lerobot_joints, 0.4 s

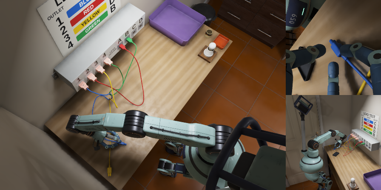R joints -10 69 48 5 111 7, 421 110 821, -84 -5 -54, 54 3 -84, 25, tips 0 -22 145, 17 10 145, -18 10 145. Torso joints 242. Base. Camera 267 280 1978, 9 -38 -92, -94 -33 4
{"j1.pos": -10.2, "j2.pos": 68.5, "j3.pos": 48.1, "j4.pos": 5.4, "j5.pos": 111.3, "j6.pos": 7.0, "grip.pos": 18, "thumb_x.pos": 0.0, "thumb_y.pos": -21.7, "thumb_z.pos": 145.3, "index_x.pos": 17.3, "index_y.pos": 10.0, "index_z.pos": 145.2, "middle_x.pos": -17.5, "middle_y.pos": 10.2, "middle_z.pos": 145.1, "t1.pos": 241.8, "forward.pos": 0.0, "left.pos": 0.0, "turn_left.pos": 0.0}

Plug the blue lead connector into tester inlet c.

{"j1.pos": -10.4, "j2.pos": 68.0, "j3.pos": 53.0, "j4.pos": 5.3, "j5.pos": 107.6, "j6.pos": 6.5, "grip.pos": 22, "thumb_x.pos": 0.0, "thumb_y.pos": -23.1, "thumb_z.pos": 147.0, "index_x.pos": 19.9, "index_y.pos": 11.7, "index_z.pos": 146.9, "middle_x.pos": -20.0, "middle_y.pos": 12.0, "middle_z.pos": 146.8, "t1.pos": 241.9, "forward.pos": 0.0, "left.pos": 0.0, "turn_left.pos": 0.0}
